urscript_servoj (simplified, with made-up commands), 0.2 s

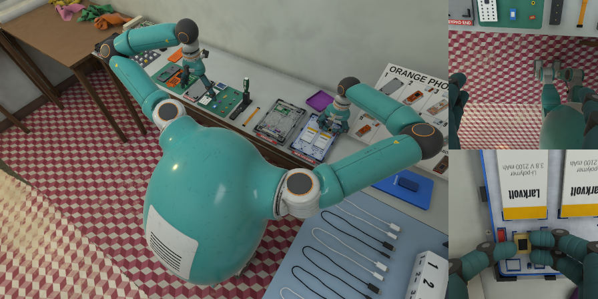R joints 123 67 -95 99 101 -76 -35, 539 -193 6, 1 -1 -100, -1 100 -1, 12, tips 0 -15 130, 12 14 131, -12 14 131. L joints 129 108 -57 139 -46 104 -22, 277 279 200, 0 0 -100, 0 -100 0, 126, tips 0 75 145, 12 -74 147, -12 -74 147. Torso joints 365. Base. Camera -213 -258 827, 42 38 -82, 59 -80 -6
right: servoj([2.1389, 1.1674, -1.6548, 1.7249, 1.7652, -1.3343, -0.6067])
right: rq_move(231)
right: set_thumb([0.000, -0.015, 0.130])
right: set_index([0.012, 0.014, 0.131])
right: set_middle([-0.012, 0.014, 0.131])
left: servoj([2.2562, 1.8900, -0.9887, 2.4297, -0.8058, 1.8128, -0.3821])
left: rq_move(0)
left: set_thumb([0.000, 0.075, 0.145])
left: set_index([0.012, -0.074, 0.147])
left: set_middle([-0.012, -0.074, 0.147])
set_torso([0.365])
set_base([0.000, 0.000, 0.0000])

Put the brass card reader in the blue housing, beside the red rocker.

right: servoj([2.1375, 1.1667, -1.6550, 1.7242, 1.7650, -1.3331, -0.6067])
right: rq_move(255)
right: set_thumb([0.000, -0.013, 0.129])
right: set_index([0.012, 0.013, 0.130])
right: set_middle([-0.012, 0.012, 0.130])
